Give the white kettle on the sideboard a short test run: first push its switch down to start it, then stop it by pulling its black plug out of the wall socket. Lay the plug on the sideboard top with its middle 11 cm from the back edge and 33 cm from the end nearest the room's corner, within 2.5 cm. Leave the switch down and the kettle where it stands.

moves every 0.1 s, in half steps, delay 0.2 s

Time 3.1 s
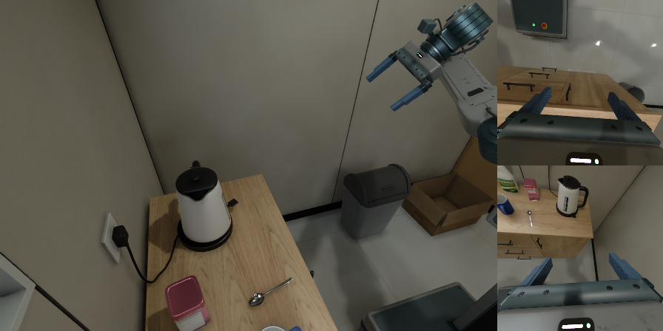C539 R585576416432573504475471592110e663570487 L608639214500600500525500403110e673522204

hold
R492502488495494496460
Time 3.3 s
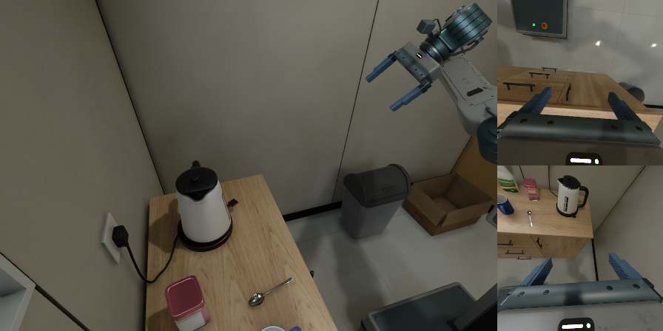C539 R584576417432573505475471592110e663569487 L607639214500600500526500403110e673522204

R479504473492486491460
R464510457487476487460
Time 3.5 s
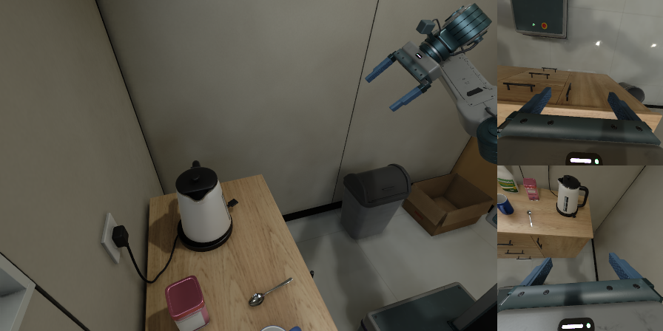C539 R584576416432574503474472592110e663569487 L608639214500600500526500403110e673522204

R454512447483472485500
R446516438480470485460
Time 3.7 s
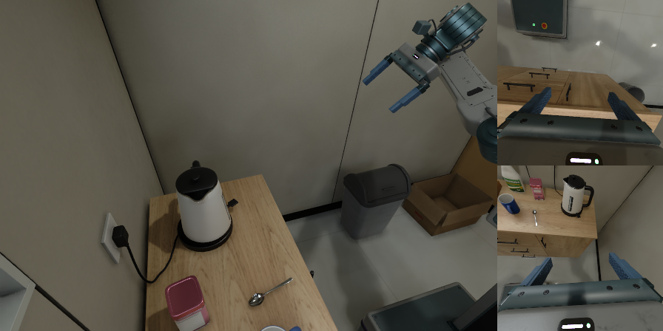C539 R581577413436577496467476591104e663565486 L608639215500600500526500403110e673522204

R442516436478468486460
R438520431475468488460
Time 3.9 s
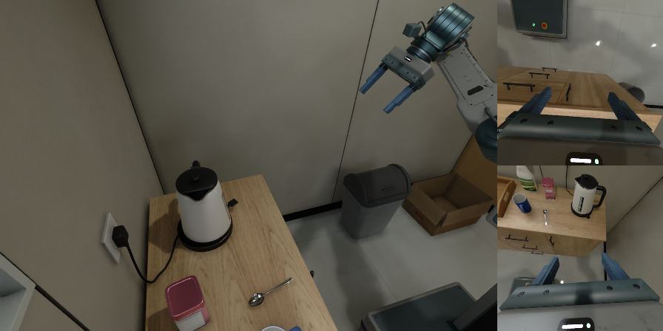C539 R576579407441579486457484589070e662560484 L607639215500600500526500403110e673522205

R436522427472470490460
R431528426470472491460
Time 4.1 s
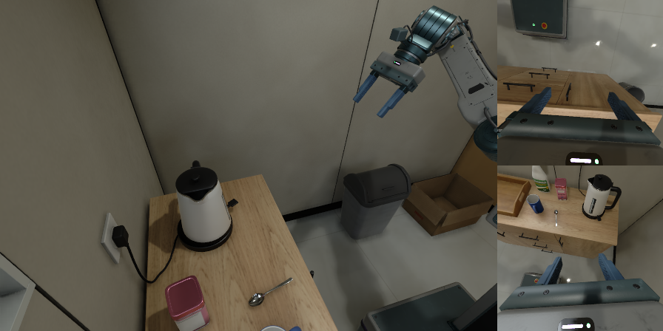C539 R570581401446580474448492585070e659554481 L608639214500600500526500403110e673522204

R427534424468474495460
R421540423466476499466
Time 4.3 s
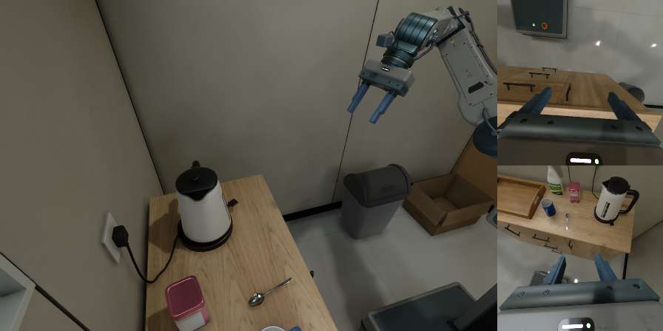C539 R564583394452579462440502580034e655547478 L608639214500600500526500403110e673522204

R419546424465480502500
R418550430464488508500
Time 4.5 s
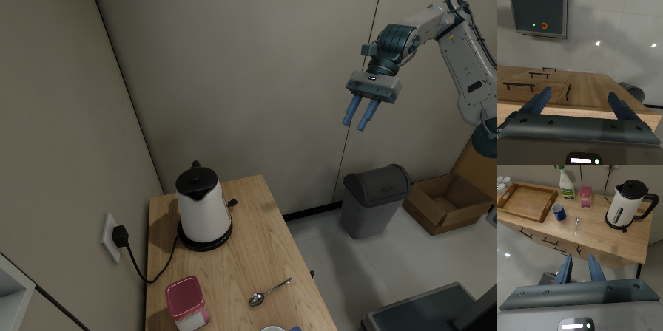C539 R557587387457575450434511574030e649542474 L607639214500600500526500403110e673522204

R423554436466496514500
R432552454472504516500
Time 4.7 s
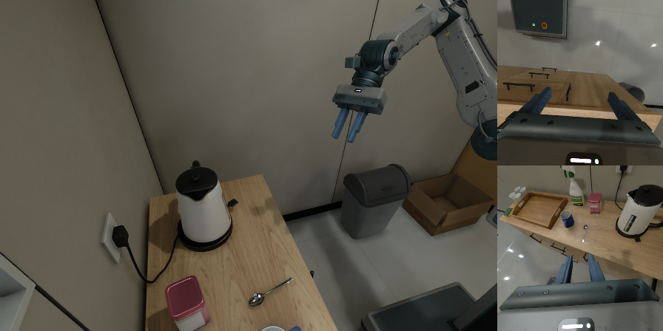C539 R547593379458567438430519569000e641537469 L607640214500600500526500403110e673522204

R448548470480508516500
R459542479482510517500
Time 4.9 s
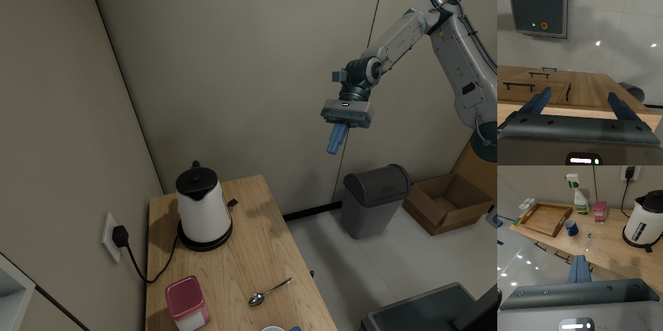C539 R541598375454559434430521568000e634536467 L607640214500600500526500403110e673522204

R462546490485514517500
R458558506489524522500
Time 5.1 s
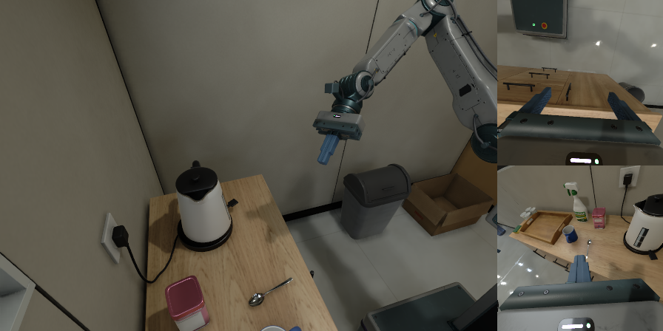C539 R538601373451555432430522568000e629537465 L607640214500600500526500403110e673523204

R463564520491530523500
R473558531496532519500
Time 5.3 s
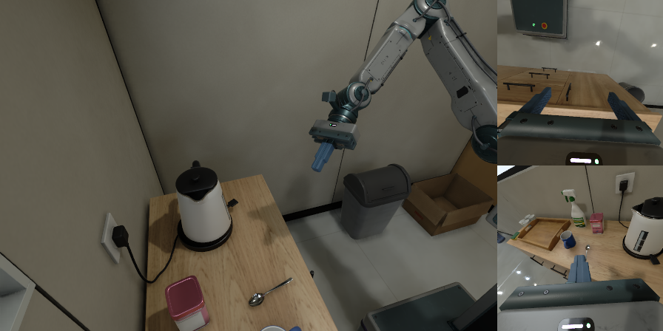C539 R534606373443549434434520572000e624540465 L608639214500600500526500403110e673523204

R482550541500532514500
R491548554503536512500
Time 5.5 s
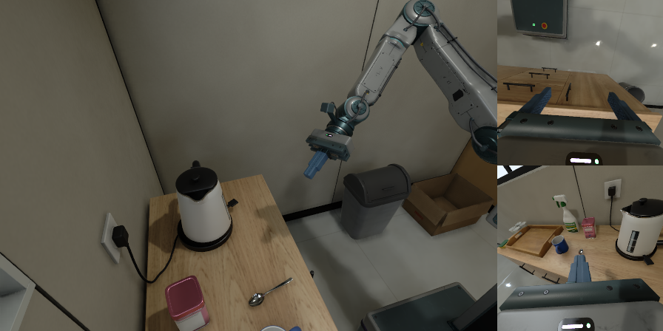C539 R531613375434543439440517578000e621545468 L607640214500600500526500403110e673523204

R497550567506540508500
R500550578506542505500
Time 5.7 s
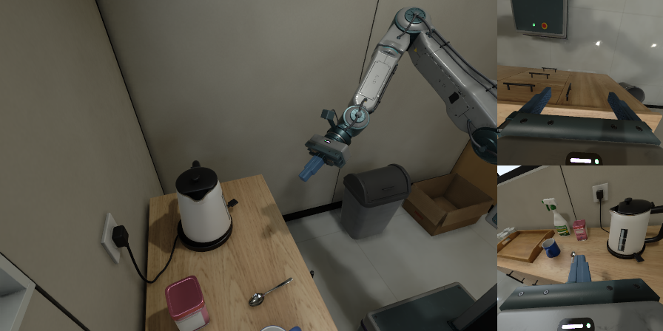C539 R529617380426541447448515584000e620551471 L607640214500600500526500403110e673523204

R500546582504538502500
R499544580501536502500
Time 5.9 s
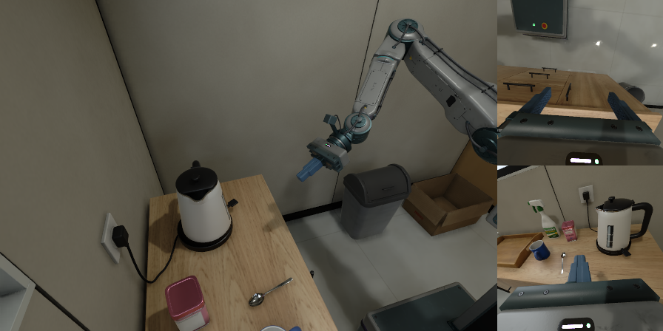C539 R529622387418540458459512591000e621561476 L608639214500600500526500403110e673523204

R493548582500538500500e538682549
R484550583497538499500e534690528 Le497500502
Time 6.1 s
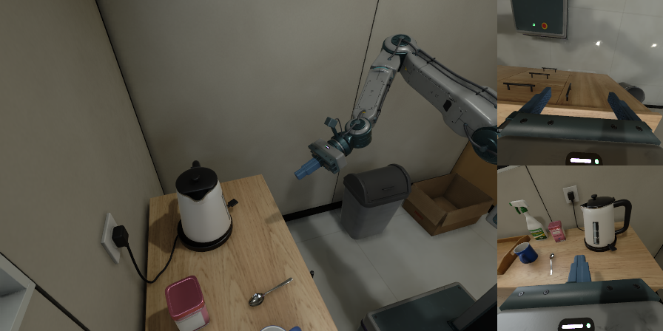C539 R528626394414540468470512595000e625577483 L607639214500600500526500403110e673523204

R478538568497532499500e530720509
R478526539499522498500
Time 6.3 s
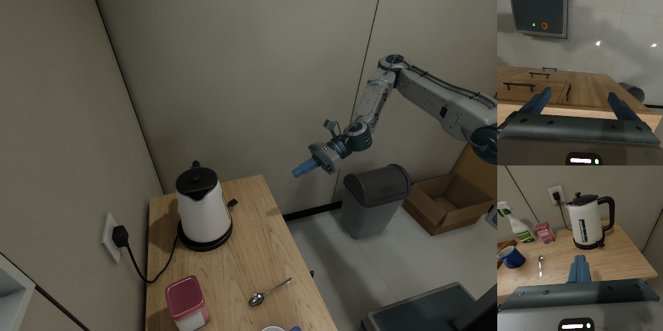C539 R527631402411540478482512598000e628594486 L608639215500600500525500403110e674523205

R480522516501514497500
R478518507501510497500
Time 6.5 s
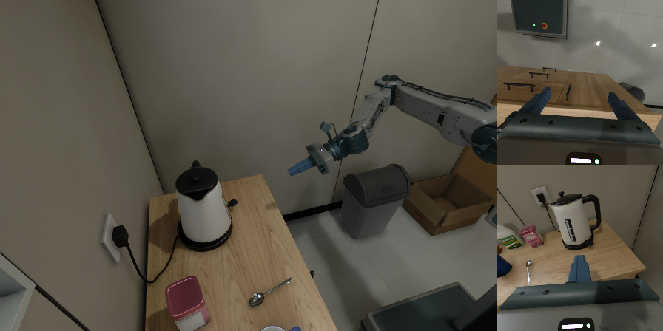C539 R525634406410540485490513599000e631615485 L607639215500600500526500403110e673523204

R478516507501510497500
R478514510501510497500
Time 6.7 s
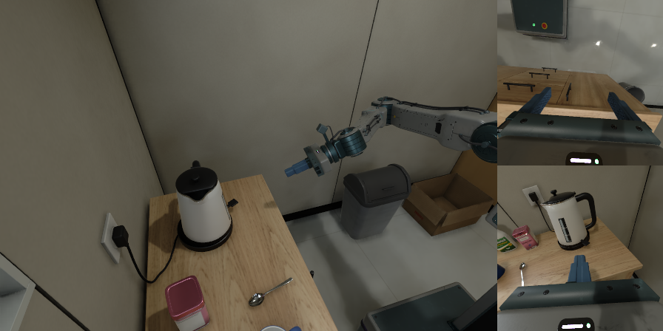C539 R522636407410541488493513599000e630631480 L607639215500600500526500403110e673523204

R479514512501512497500
R466516511501514494500
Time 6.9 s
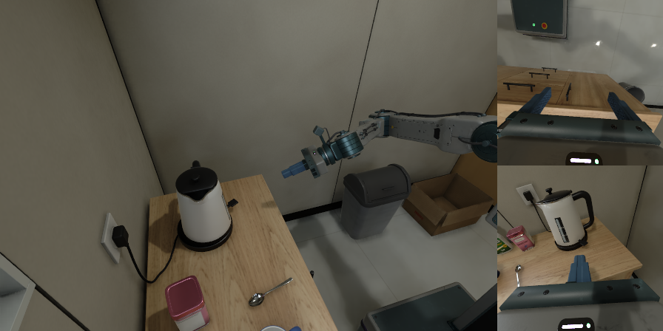C539 R520638408410542491497513599000e629640476 L607640214500600500526500403110e673523204

R446522503503516491500
R429528495504516485500
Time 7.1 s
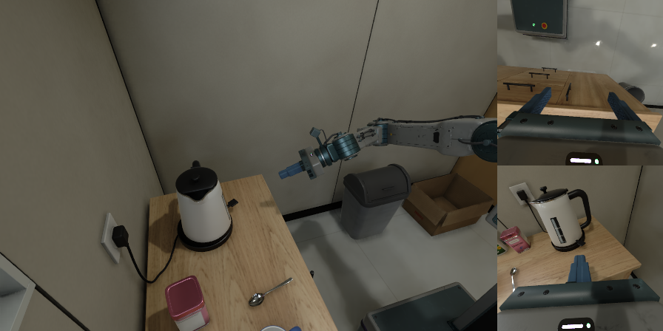C539 R517640409410544495501513599000e627648471 L608639214500600500526500403110e673523204

R416530482509518477500
R406528472513518472500
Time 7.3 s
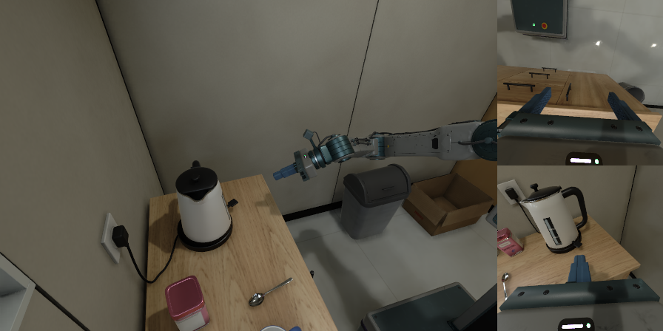C539 R511642409412547500506512599000e620661458 L608639215500600500526500403110e673523205

R416520465514514471500
R436512466512510475500
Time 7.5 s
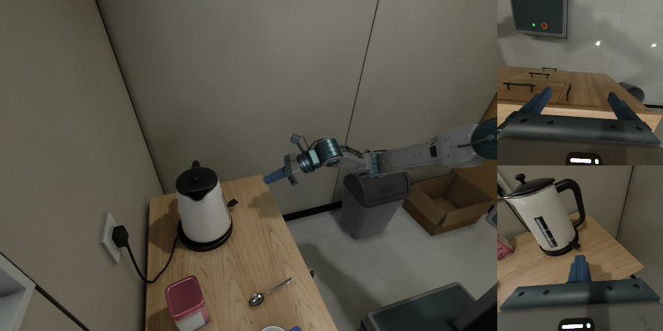C539 R502645407417555507513508599000e609670440 L607639215500600499525499403110e673523205

R465504480508506483500
R486498493
